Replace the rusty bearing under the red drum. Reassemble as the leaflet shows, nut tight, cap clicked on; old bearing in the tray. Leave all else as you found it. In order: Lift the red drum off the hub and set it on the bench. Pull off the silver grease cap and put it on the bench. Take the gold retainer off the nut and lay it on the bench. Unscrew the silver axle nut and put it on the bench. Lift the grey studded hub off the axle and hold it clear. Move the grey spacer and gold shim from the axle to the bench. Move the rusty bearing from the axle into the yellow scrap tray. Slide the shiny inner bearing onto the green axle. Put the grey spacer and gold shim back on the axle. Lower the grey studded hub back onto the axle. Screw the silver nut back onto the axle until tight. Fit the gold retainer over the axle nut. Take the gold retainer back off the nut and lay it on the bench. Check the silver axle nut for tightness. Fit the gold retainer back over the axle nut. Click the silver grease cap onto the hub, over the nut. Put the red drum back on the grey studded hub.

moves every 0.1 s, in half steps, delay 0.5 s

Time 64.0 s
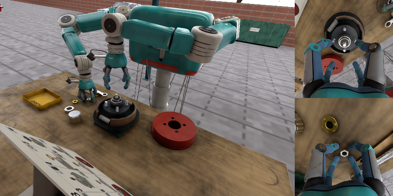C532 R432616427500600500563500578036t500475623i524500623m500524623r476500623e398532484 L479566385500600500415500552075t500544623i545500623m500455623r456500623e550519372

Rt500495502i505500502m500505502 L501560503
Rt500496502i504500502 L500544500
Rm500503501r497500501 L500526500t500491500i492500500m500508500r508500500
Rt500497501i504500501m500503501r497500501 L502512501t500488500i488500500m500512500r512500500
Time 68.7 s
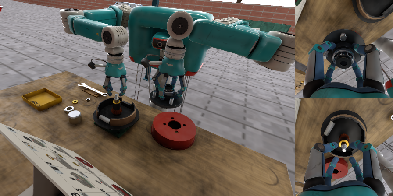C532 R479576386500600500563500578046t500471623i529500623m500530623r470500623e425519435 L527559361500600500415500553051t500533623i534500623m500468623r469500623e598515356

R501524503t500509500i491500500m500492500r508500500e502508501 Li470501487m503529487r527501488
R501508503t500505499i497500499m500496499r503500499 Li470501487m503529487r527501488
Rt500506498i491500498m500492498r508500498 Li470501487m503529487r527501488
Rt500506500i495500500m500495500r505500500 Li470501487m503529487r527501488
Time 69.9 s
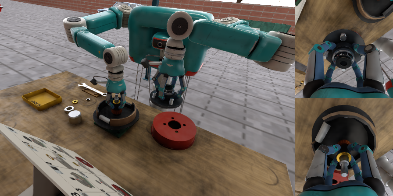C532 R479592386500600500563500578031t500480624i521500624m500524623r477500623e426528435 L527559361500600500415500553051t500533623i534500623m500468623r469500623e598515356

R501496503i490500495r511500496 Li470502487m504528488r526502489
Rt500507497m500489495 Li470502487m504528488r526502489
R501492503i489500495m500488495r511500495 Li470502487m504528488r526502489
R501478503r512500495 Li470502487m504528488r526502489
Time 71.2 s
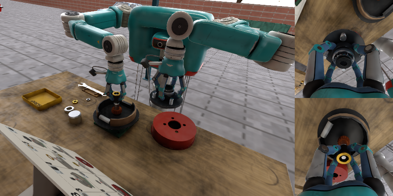C532 R479577386500600500563500578027t500481622i520500622m500521622r479500622e424519435 L527559361500600500415500553051t500532623i534500623m500468623r469500623e598515356

R418546555 Li470502487m504528488r525502489
R421546555e452508576 Li469502487m504528488r525502490
R421548555 Li469502487m505528488r525502490
R426554551 Li469502487m505527488r525502490
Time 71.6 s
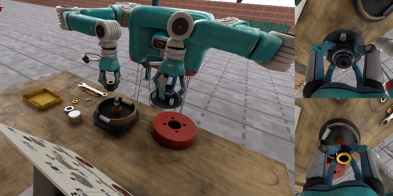C532 R467574393500600500563500578027t500481622i520500622m500521622r479500622e413519446 L527559361500600500415500553052t500532623i534500623m500468623r469500623e598515356

R444572539 Li470502487m505527488r525502490
R466586525 Li470502487m505527488r525502490
R486588513 Li469502487m505527488r525502490
R498578506500500500500 Li469502487m505527488r525502490
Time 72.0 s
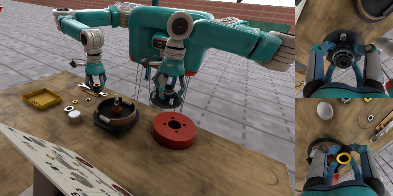C532 R447586406500600500563500578027t500481622i520500622m500521622r479500622e403521463 L527559361500600500415500553052t500532623i534500623m500468623r469500623e598515356

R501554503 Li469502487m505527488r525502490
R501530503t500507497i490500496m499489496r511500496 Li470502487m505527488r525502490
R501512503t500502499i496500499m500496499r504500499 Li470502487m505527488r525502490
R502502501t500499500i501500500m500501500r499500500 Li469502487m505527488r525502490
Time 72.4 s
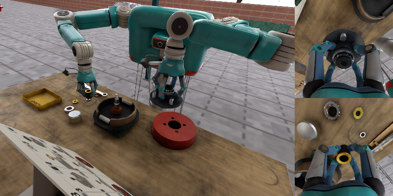C532 R439604411500600500563500578027t500481622i520500622m500521622r479500622e401529470 L527559361500600500415500553052t500532623i534500623m500468623r469500623e598515356

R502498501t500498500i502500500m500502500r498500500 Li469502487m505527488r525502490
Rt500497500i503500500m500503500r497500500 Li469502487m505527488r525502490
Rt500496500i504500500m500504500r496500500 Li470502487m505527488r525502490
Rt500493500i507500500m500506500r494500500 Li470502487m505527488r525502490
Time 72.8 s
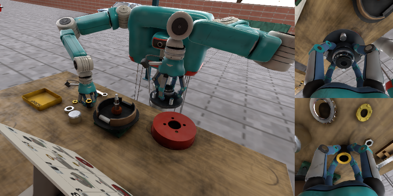C532 R439613412500600500563500577027t500481623i520500622m500521622r479500622e402534469 L527559361500600500415500553052t500532623i534500623m500468623r469500623e598515356

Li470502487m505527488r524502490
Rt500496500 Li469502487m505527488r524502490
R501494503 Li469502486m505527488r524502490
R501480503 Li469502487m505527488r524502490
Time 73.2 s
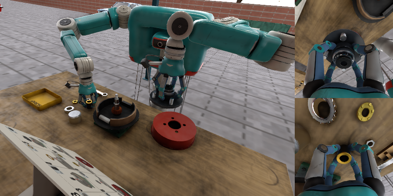C532 R439613411500600500563500577033t500478623i523500623m500524623r476500623e402534469 L527559361500600500415500553052t500532623i534500623m500468623r469500623e598515356

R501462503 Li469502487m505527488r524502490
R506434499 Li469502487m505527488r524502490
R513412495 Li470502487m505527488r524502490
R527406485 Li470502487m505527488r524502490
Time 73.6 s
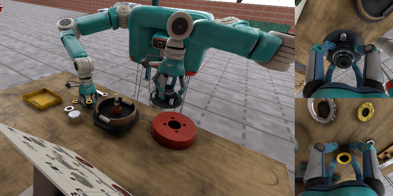C532 R439613411500600500563500577045t500471623i529500623m500529623r471500623e402534469 L527559361500600500415500553052t500532623i534500623m500468623r468500623e598515356

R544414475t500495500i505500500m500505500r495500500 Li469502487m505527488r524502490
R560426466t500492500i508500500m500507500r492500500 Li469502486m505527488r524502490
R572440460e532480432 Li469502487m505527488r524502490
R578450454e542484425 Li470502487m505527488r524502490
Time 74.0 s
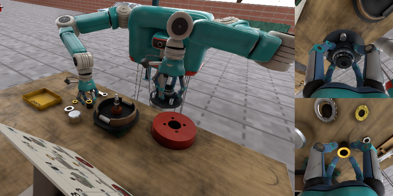C532 R440601411500600500563500577045t500471623i529500623m500529623r471500623e401528469 L527559361500600500415500553052t500532623i534500623m500468623r468500623e598515356

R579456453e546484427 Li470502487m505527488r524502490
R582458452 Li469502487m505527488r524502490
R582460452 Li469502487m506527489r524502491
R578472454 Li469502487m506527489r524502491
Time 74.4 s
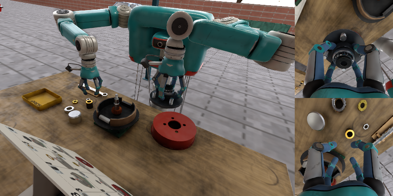C532 R450586405500600500563500578056t500465623i534500623m500534623r466500623e405522458 L527559361500600500415500553052t500532623i534500623m500468623r468500623e598515356

R572496460 Li470502487m506527488r524502490
R546540476 Li470502487m506527488r524502490
R517576493 Li470502487m506527488r524502490
R501588503 Li470502487m506527489r524502491
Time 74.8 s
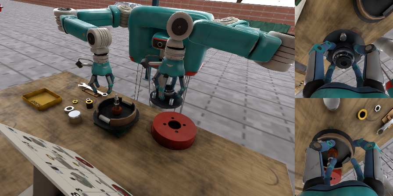C532 R469576393500600500563500578060t500463623i537500623m500536623r463500623e416519442 L527559361500600500415500553052t500532623i534500623m500468623r468500623e598515356

R499576504 Li470502487m506527489r524502491
R502554504 Li470502487m506527488r524502490
R502532504t500504500i496500500m500496500r503500500 Li470502487m506527488r524502490
R501514503t500511500i489500500m500489500r511500500 Li470502487m506527488r523502490
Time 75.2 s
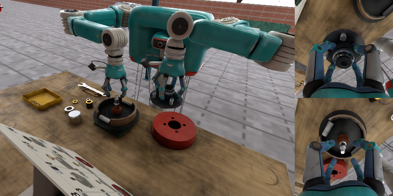C532 R479582386500600501563500578060t500463623i537500623m500536623r463500623e426524435 L527559361500600500415500553052t500532623i534500623m500467623r468500623e598515356

Rt500511500i489500500m500489500r511500500 Li470502487m506527489r523502491
Rm500493500 Li470502487m506527489r523502491
R501496503t500503499i495500499m500495499r505500499 Li470502487m506527489r524502491
Rt500506497i491500496m500490496r510500496 Li470502487m506527489r523502491
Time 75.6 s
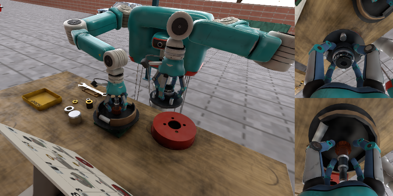C532 R479597386500600500563500577059t500464623i536500623m500536623r463500623e427532436 L527559361500600500415500553052t500532623i534500623m500467623r468500623e598515356

Rt500510496i486500494m500484494r516500494 Li470502487m506527489r523502491
R501494503m500485494r515500494 Li470502487m506527489r523502491
R501478503i488500496m500486495 Li470502487m506527489r523502491
R501456503 Li470502487m506527489r523502491
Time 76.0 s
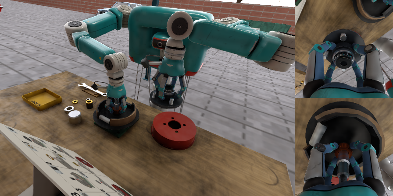C532 R479598386500600500563500577041t500473623i527500623m500527623r472500623e427532436 L527559361500600500415500553052t500532623i534500623m500467623r468500623e598515356

R501432503 Li470502487m506527489r523502491
R501416503 Li470502487m506527489r523502491
R501406503 Li470502487m506527489r523502491
R497410505500502500500e491446499 Li470502487m506527489r523502491
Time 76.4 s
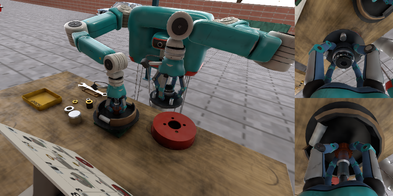C532 R479598386500600500563500577039t500473622i525500622m500526622r473500622e427531436 L527559361500600500415500553052t500532623i534500623m500467623r468500623e598515356

R473428511500506500500 Li470502487m506527489r523502491
R443450519500510500500 Li470502487m506526489r523502491
R417478528500514500500 Li470502487m506526489r523502491
R404498533500516500500 Li470502487m506527489r523502491
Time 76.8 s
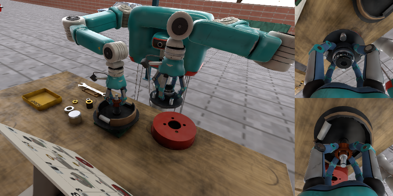C532 R479581386500600500563500578039t500474622i525500622m500526622r473500622e425523435 L527559361500600500415500553052t500532623i534500623m500467623r468500623e598515356

R398508534500518500500 Li470502487m506527489r523502491
R396510535500518500500 Li470502487m506527489r523502491
R396510535500518500500 Li470502487m506527489r523502491
R397510533500518500500 Li470502487m506526489r523502491
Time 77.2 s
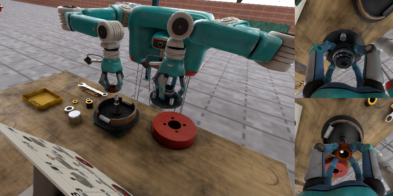C532 R468570390500600500569500573039t500474622i525500622m500526622r473500622e417516442 L527559361500600500415500553052t500532623i534500623m500467623r468500623e598515356

R398508534500518500500 Li470502487m506526489r523502491
R398508534499518502500e470492567 Li470502487m506526489r523502491
R397510533501518503500e476490563 Li470502487m507527489r523502491
R396510535502518501500e481492555 Li470502487m507527489r523503491
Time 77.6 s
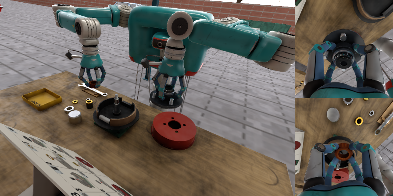C532 R445573397500600500578500563039t500474622i525500622m500526622r473500622e405517457 L527559361500600500415500553052t500532623i534500623m500467623r468500623e598515356

R398510534500520500500e484496555 Lt501478491i470502487m507527489r523503491
R398508534499520502500e487498550 Lt501478491i470502487m507526489r523503491
R398508534499518502500e491496538 Li470502487m507526489r523503491
R397510533500518500500 Lt501478491i470502487m507526489r523503491
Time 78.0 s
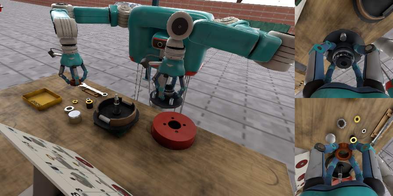C532 R426575402500600500585500553039t500474622i525500622m500526622r473500622e399515472 L527559361500600500415500553052t500532623i534500623m500467623r468500623e598515356

R400520533500518500500 Lt501478491i470502487m507526489r523503491
R408534531499516502500 Lt501478491i470502487m507527489r523503491
R429558526499512502500 Lt501478491i470502487m507527489r522503491
R453576519499508502500 Lt501478491i470502487m507526489r522503491
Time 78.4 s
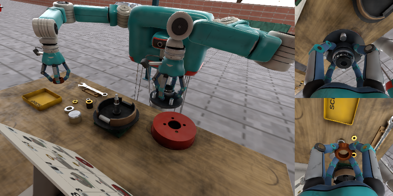C532 R400579410500600500592500539039t500474622i525500622m500526622r473500622e396514482 L527559361500600500415500553052t500532623i534500623m500467623r468500623e598515356

R478568511i488499496m499486495r514499495 Li470502487m507526489r522503491
R494546505i488499496m499486495r514499495 Lt501478491i469502487m507526489r522503491
R501520503i488499496m499486495r514499495 Lt501478491i469502487m507527489r522503491
R503504502i488499496m499486495r514499495 Lt501478491i470502487m507527489r522503491
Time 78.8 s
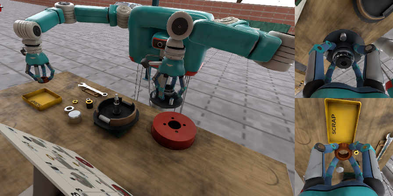C532 R382585415500600500596500529039t500474622i525500622m500526622r473500622e395518486 L527559361500600500415500553052t500532623i534500623m500467623r468500623e598515356

Ri488499496m499486495r514499495 Lt501478491i470502487m507526488r522503491
Ri488498496m499486495r514499495 Lt501479491i470502487m507526488r522503491
Ri488498496m499486495r514498495 Lt501478491i470502487m507526489r522503491
Ri488498496m499486495r514498495 Lt501478491i470502487m507526489r522503491
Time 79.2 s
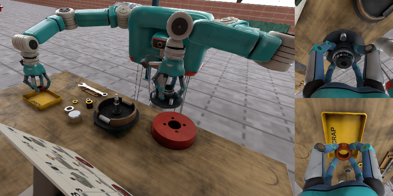C532 R378599417500600500596500527039t500474622i525500622m500526622r473500622e396524485 L527559361500600500415500553052t500532623i534500623m500467623r468500623e598515356

Ri488498496m499486495r514498495 Lt501478491i469502486m507527488r523503491
Ri488498495m499486494r514498494 Lt501478491i469502486m507527488r523503491
R501498503i488498495m499486494r514498494 Lt501479491i470502487m507527488r523503491
R498512503500502500500i488498496m499486495r514498495 Li470502487m507527488r522503491
R496528502500504500500i488498495m499487495r514498495 Li470502487m507527488r522503491
R498548503i488498495m499487495r514498495 Lt501478491i469502486m507527488r523503491
R501558503500502500500i488498495m499487494r514498495e508528481 Lt501478491i468502486m507527488r523503491
R501548503i488498496m499486495r514498495 Lt501478491i469502486m507527488r523503491
